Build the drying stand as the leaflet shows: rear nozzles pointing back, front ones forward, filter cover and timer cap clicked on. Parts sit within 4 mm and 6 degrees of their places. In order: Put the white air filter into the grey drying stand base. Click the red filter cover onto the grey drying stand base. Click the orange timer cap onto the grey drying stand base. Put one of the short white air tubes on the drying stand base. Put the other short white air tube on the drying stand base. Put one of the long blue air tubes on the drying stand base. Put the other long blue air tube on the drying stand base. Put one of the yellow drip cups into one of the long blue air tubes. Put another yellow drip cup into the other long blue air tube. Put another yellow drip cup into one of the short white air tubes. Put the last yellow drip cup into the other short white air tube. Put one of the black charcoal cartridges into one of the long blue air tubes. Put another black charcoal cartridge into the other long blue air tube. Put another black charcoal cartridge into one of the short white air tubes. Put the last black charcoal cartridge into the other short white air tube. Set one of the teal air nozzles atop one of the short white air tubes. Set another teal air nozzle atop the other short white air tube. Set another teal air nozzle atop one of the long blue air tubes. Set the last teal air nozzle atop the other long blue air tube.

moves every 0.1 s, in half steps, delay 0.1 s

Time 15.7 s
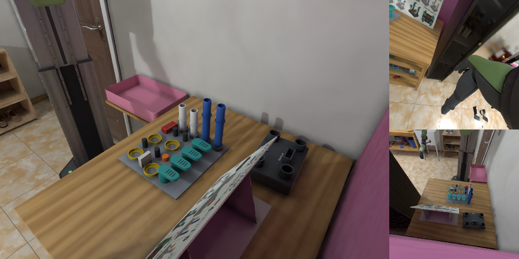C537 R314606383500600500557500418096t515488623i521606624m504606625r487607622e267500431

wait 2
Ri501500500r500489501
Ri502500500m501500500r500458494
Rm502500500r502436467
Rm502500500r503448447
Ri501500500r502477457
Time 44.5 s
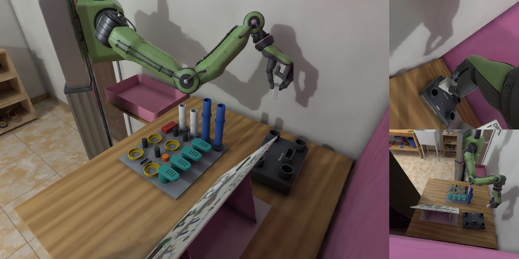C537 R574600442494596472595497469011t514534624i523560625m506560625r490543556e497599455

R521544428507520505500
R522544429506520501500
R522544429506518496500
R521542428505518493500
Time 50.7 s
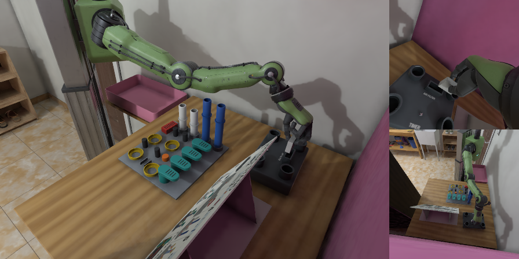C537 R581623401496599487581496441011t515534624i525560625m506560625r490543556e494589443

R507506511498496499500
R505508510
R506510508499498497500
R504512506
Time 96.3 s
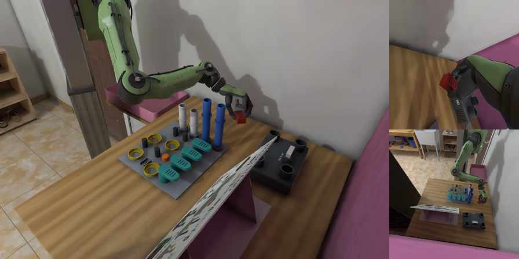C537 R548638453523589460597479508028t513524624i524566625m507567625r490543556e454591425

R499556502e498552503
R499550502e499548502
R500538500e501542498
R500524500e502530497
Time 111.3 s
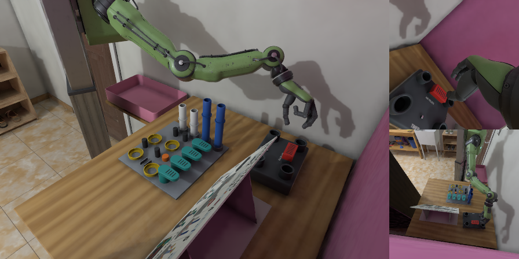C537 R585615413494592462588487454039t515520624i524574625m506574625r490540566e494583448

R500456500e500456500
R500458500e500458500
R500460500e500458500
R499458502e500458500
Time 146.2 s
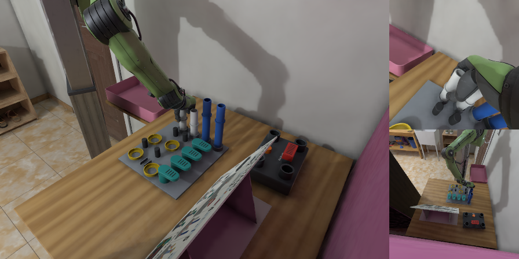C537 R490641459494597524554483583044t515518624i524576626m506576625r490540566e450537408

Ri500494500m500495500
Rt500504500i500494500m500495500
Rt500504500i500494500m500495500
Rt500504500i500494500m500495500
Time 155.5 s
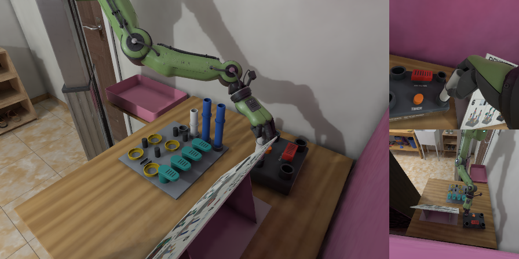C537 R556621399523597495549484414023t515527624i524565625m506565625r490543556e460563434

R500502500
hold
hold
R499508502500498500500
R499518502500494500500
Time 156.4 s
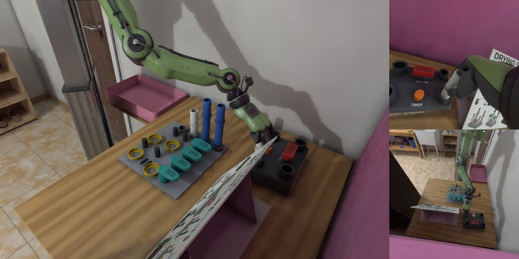C537 R556626399523597496554484417023t515527624i524565625m506565625r490543556e461563436

R500506500
hold
hold
Rt501519494i499490497m500492497
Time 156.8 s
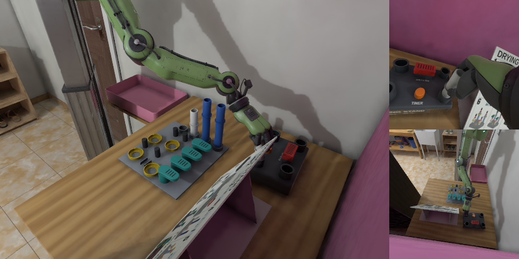C537 R556628399523597497555484418023t515527624i524565625m506565625r490543556e461564437

Rt500507498i500497499m500497499
Rt500499500i500501500m500501500
Rt500498500i500502500m500502500
Rt500497500i499503500m500503500
Rt500496500i499504500m500504500
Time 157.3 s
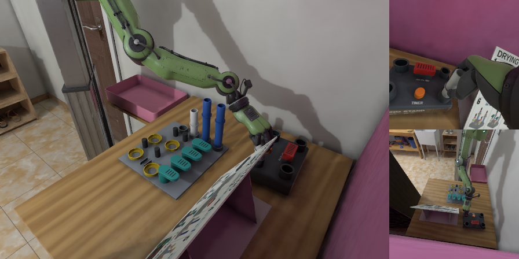C537 R556628399523597497555484418026t515525624i524567626m506567625r490543556e461564437

Rt500492500i500509500m500509500r500498504
Rm500507500r500497506
Rt500496500r500498508
hold
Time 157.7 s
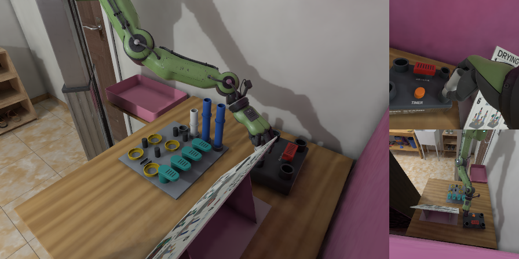C537 R556628399523597497555484418039t515520624i524573626m506573625r490542558e461564437

R500496500r500500504
R499486502500502500500
R499474502500506500500r500500502
R502458501500510500500
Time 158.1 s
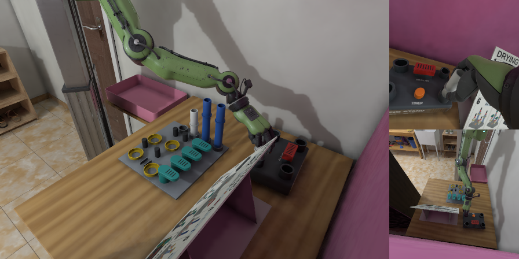C537 R555627399523597496554484418044t515517624i524577626m506576625r490540565e461564436

R500446500500514500500
R500434500500518500500
R501430504500518500500m500501500
R502438520498508499500
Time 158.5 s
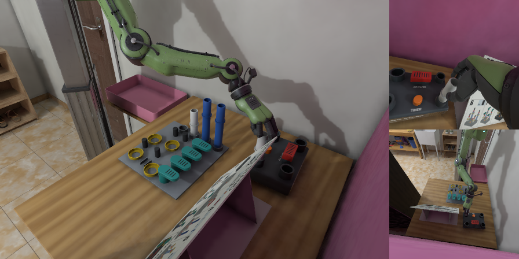C537 R555616399523597494546484413044t515517624i524577626m506576625r490540566e460562433

R503454535496494499500
R501468553494482498500
R499476565492474497500
R494484574492470497500
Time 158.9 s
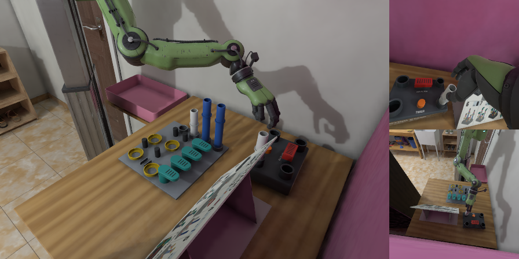C537 R556606405524597492547481414045t515517624i524577626m506577625r490540566e457561431

R492492578493468496500
R487498580496466494500
R481502580496466494500
R475504580496464494500
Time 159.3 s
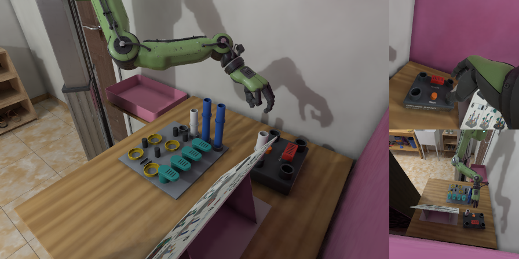C537 R554603420528596493565476428045t515517624i524577626m506577625r490540566e450564430

R471506579496464494500
R467508577498464495500
R461508575498466493500
R456510572498466493500
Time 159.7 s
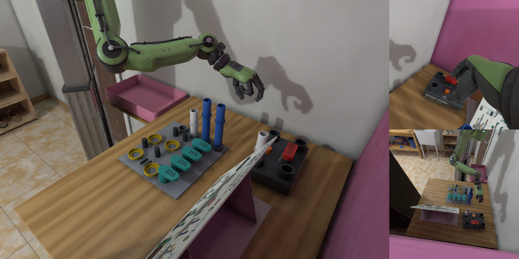C537 R548604436533594498580471447045t515517624i524577626m506577625r490540566e441567429

R451512570498464493500
R446514566500464494500
R441514562499466496500
R437514554499466496500
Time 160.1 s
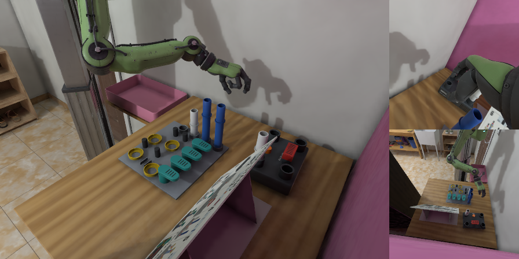C537 R539606450537593506589466469045t515517624i524577626m506577625r490540566e430567426

R432516549498466495500
R429518539497466497500
R428520530496466499500
R428524519496466501500
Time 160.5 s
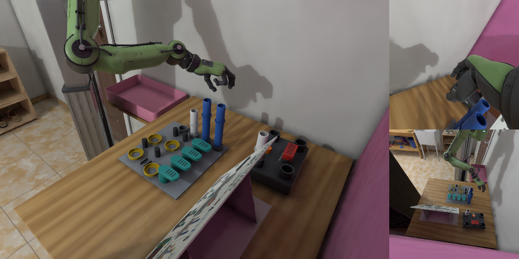C537 R526609461538592513593463492045t515517624i524577626m506577625r490540566e420563422

R428528507495468502500
R433532492492470506500
R438534477489472507500
R447536463487476508500
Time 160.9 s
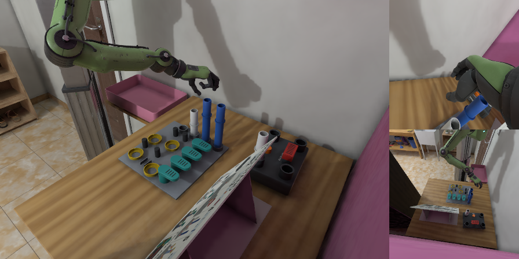C537 R511614463533593517592464514045t515517624i524577626m506577625r490540566e413555415

R459534454484482509500
R474528453487488508500
R485522459489494507500
R492514474492498504500
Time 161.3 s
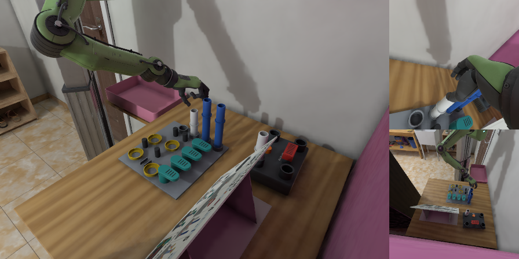C537 R503621454526596512591472530045t515517624i524577626m506577625r490540566e413545409

R498508489
hold
hold
R500500500
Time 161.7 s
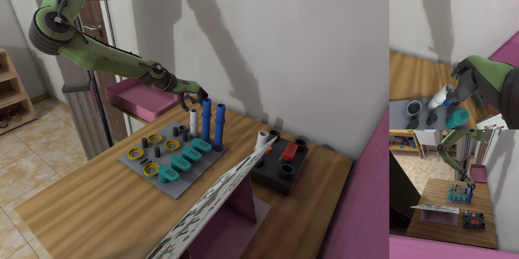C537 R502623450524597509591474532045t515517624i524577626m506577625r490540566e414544408

hold
R500502500498502499500
R500510500498508499500
R500520500500514500500
R500536500500520500500
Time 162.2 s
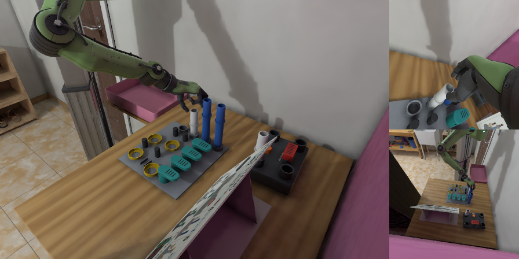C537 R502625450525597507592474529045t515517624i524577626m506577625r490540566e413545409

R501548503500520500500
R499554502500518500500
R499550502500512500500
R502540501500508500500
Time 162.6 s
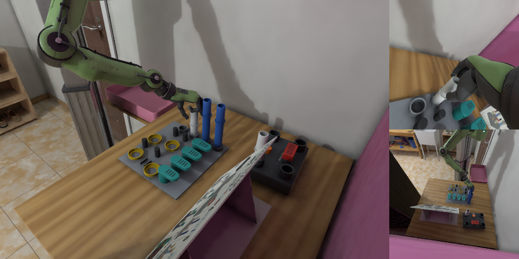C537 R502634450525597504595474517045t515517624i524577626m506577625r490540566e407557419

R502530501500506500500
R500516500
R500506500
hold
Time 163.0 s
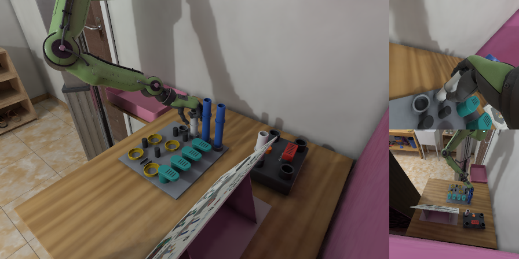C537 R502640450526597504596474513045t515517624i524577626m506577625r490540566e406563425

Rt500504500i500495500m500496500
Rt500505500i500494500m500495500
Rt500505500i500494500
Rt500504500i500494500m500495500
Rt500504500i500494500m500495500
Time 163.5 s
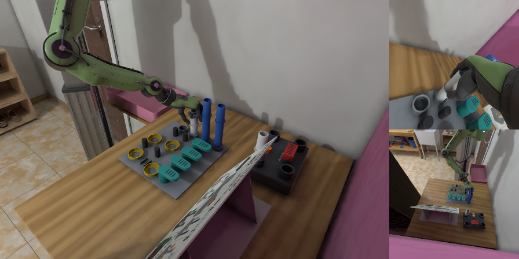C537 R502640450525597504596474513035t515522624i524571626m506572625r490540566e406564425

Rt500504500i500494500
Rt500504500i500494500m500495500
Rt500499500i500499500m500495500
hold
Rt501511498i499493498m500497499r500500499
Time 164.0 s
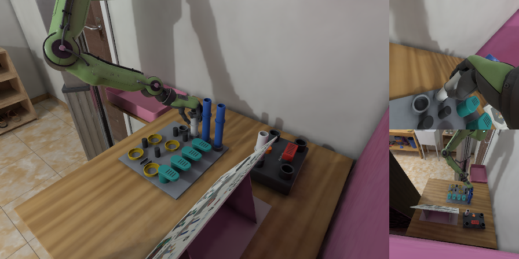C537 R502640450526597504596474513027t515523625i524565626m506566625r490540566e406564425

Rt502522494i498489497m500495497r500500497
Rt502522494m500495497
R500498500i498489497m500493497r500500497
R499490502t502519495r500500497
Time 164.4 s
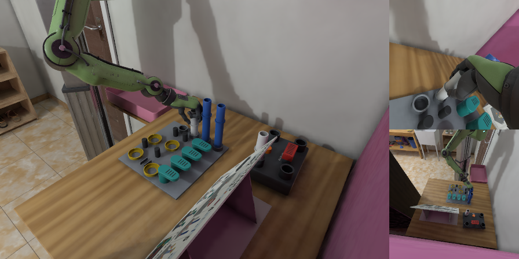C537 R502640450525597503596474513025t515526624i524565626m506566625r490540564e406564425

R501482503500498500500
R502472501498494499500r500500497
R501466498498492499500
R501456498500488500500r500501497
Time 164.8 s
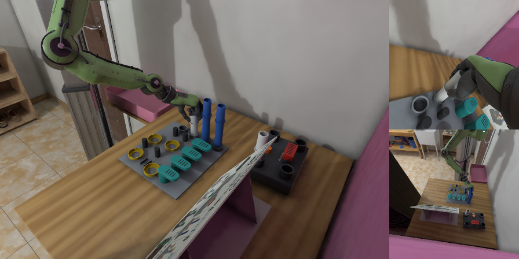C537 R502637450525597504596475515024t514526624i524565626m506566625r490540561e406561422

R501450498500486500500
R500452500500482500500
R500462500500482500500r500501498
R499474502500486500500
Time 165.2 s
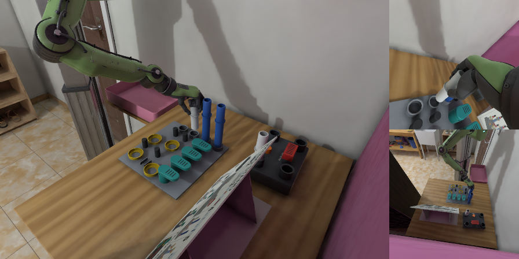C537 R502627450525597506594475525024t514526624i524564626m506565625r490541558e410550412

R499484502500490500500
R499492502
hold
hold
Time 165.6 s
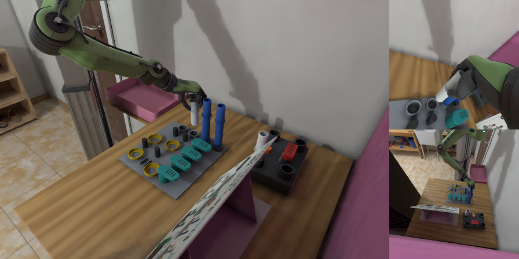C537 R502623450524597508591474532024t514526624i524564626m506565625r490542556e414544408

R499492504502496501500
R501484509502494501500i498488496r500501500
R509472522504494499500
R518464534508498496500
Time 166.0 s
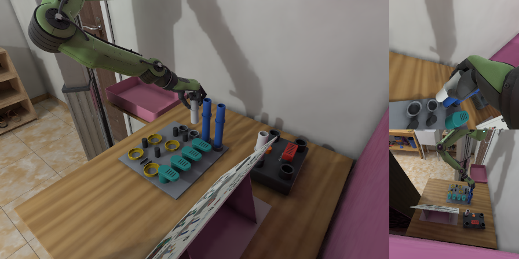C537 R502621451524597509590474534024t514526624i524564626m506565625r490543556e415542407

R534460535507506492500
R548462527506514489500
R561466513502520488500
R570472499500524487500
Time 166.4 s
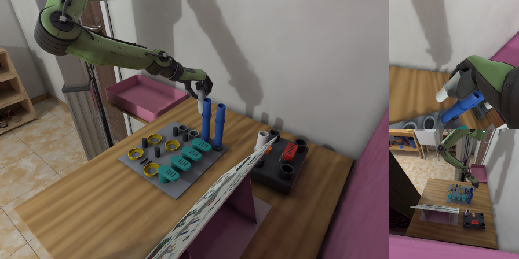C537 R510613458530595512591468528024t514525624i524564626m506565625r490543556e417544408

R579480487498528487500
R584484478498530489500
R587488475497530490500t503521494
R590490472498532493500t503523493i498487496m500491497
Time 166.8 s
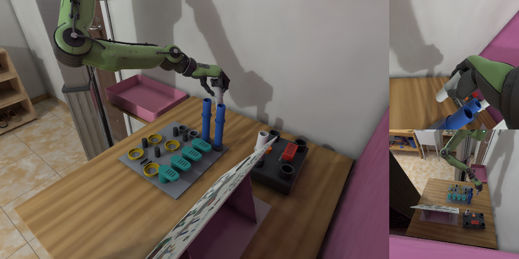C537 R526609454539592505592461510024t514525624i524564626m506565625r490543556e420555415

R591492468497532497500t504526492i498486495m500490496
R594492467498532499500t504527491i497485495
R594494467501532503500i497485495
R594494467502530505500
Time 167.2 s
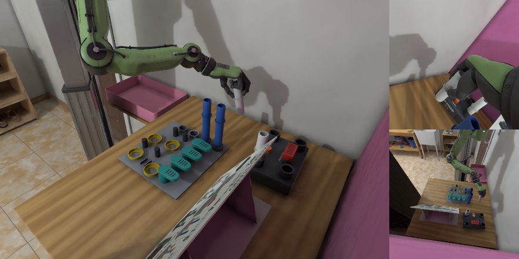C537 R544608447540591495591460490024t514526624i524564626m506565625r490543556e431567426

R590494466504528508500
R586494466505528510500
R582494465506526513500
R576496465506524513500
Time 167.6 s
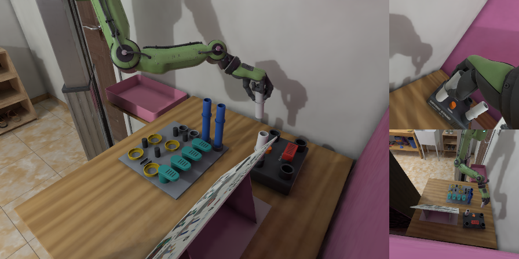C537 R562608441533594490589466470024t515526624i524564626m506565625r490543556e449572439

R566502463507520511500
R555510462507518511500
R540524465506512508500
R526532473504508506500
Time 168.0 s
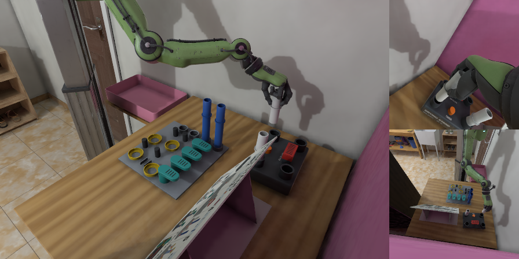C537 R575610434523597491586475456024t515526624i524564626m506565625r490543556e466567448

R512534483501502503500
R505526491
R499516496500498500500t504523493i498487496m500492497
Rt503519495i498489497m500494498r500500499
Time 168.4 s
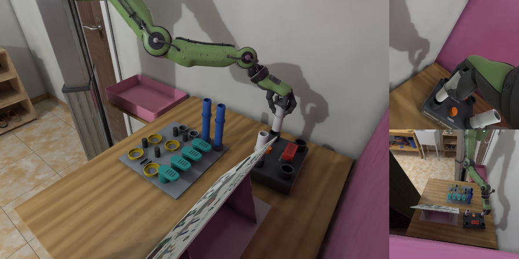C537 R578616431521597492586478455024t515526624i524564626m506565625r490543556e473564451

hold
hold
hold
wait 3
R498504499
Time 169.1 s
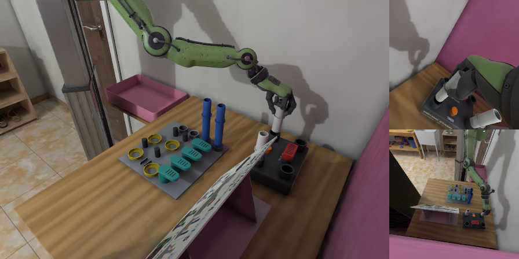C537 R578616431521597492586478455024t515526624i524564626m506565625r490543555e473564451

R496510499499500502500
R496514499
R500512500500498500500
R500512500
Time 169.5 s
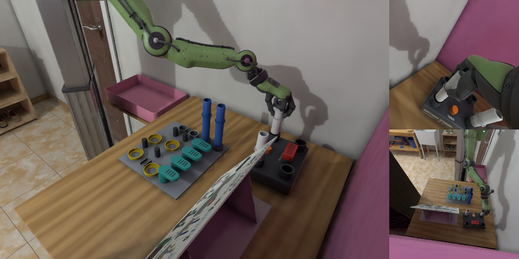C537 R577619431520598492587478455024t515526624i524564626m506565625r490543555e473564451

R500510500500498500500
R500506500
hold
hold
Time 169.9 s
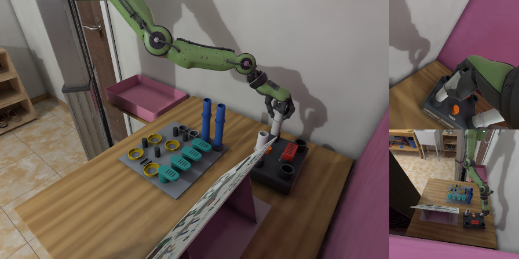C537 R577620431521598492587478456024t515526624i524564626m506565625r490543555e474564452

R499510502500498500500
R499520502
R500526500500496500500
R500526500
R500522500
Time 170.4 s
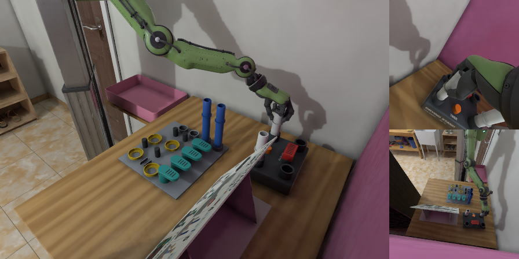C537 R577624431521598492588478457024t515526624i524564626m506565625r490543555e474564453

R500514500500498500500
hold
hold
hold
